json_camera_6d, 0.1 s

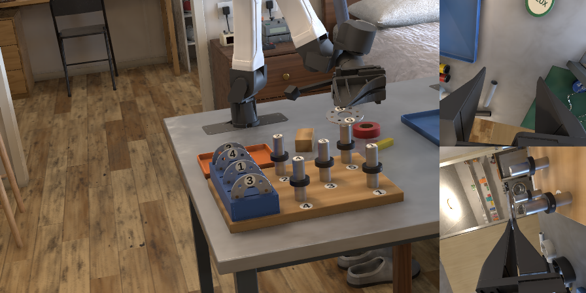R 231 -76 1259, 0 50 -87, 11 86 50, 2. L 629 -162 1348, 3 94 35, 97 -11 21, 75. Camera 509, -10 -93 -35
{"right": {"position": [0.231, -0.076, 1.259], "rotation": [-0.994, 0.098, 0.057, 0.114, 0.860, 0.498], "gripper": 0.002}, "left": {"position": [0.629, -0.162, 1.348], "rotation": [-0.237, -0.329, 0.914, 0.971, -0.111, 0.212], "gripper": 0.075}}

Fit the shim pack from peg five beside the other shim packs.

{"right": {"position": [0.230, -0.077, 1.259], "rotation": [-0.995, 0.084, 0.056, 0.101, 0.852, 0.514], "gripper": 0.000}, "left": {"position": [0.629, -0.162, 1.348], "rotation": [-0.237, -0.329, 0.914, 0.971, -0.111, 0.212], "gripper": 0.075}}
